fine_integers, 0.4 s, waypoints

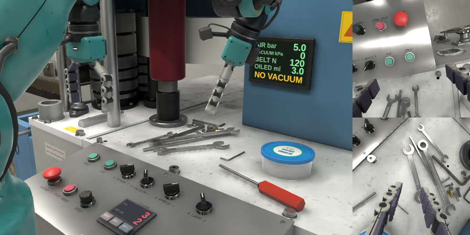R 660 15 135, -11 36 -93, 87 49 8, 36. L 453 218 128, 0 0 -100, 0 100 0, 116. Camera -18 -488 354, 70 65 -29, 68 -74 -1
65988,1537,13450,-14078,-24598,-3760,3633,45326,21845,12808,-6,-31403,-40,11600

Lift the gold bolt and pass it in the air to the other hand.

75414,7517,10782,-19122,-19133,-5269,3632,45332,21848,12797,-7,-31407,-18,11600
